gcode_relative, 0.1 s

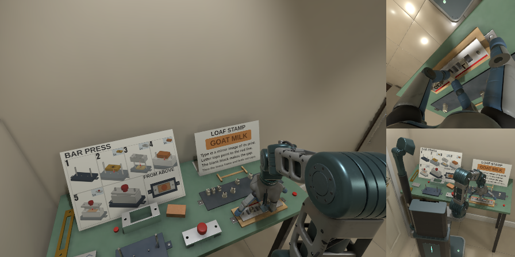R 298 -342 832, 8 -15 -98, 99 -11 10, 11, tips 0 -15 158, 112 0 147, 0 15 158, -111 0 148. Base. Camera 18 120 1474, 74 -41 -53, -48 -88 0

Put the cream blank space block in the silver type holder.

G91 G1 X0.0 Y0.0 Z-2.1 A0.0 B0.0 C0.0 S0.0
